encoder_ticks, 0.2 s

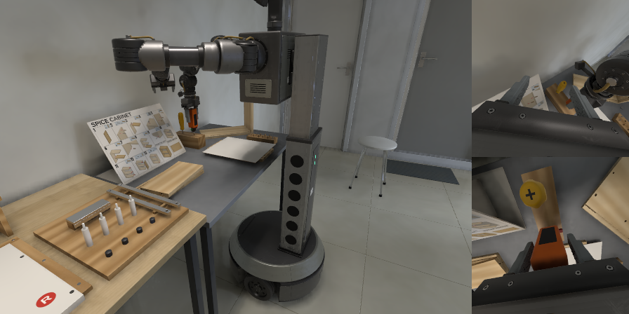R joints 98 -9 -116 77 -65 15 -4, 517 31 908, -2 1 -100, 1 -100 -1, 65. L joints 95 52 -95 122 -36 -18 -74, 581 159 1085, 58 -58 -58, -71 -71 0, 80. Torso joints 756. Base. Camera -383 1133 1279, 45 -80 -40, -88 -48 -3
3160,1951,732,2921,1307,2217,2000,65,3131,2644,965,3432,1642,1840,1208,80,756,0,0,2048

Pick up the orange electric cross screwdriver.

3161,1952,733,2924,1308,2214,2003,65,3131,2644,964,3432,1642,1840,1208,80,757,0,0,2048
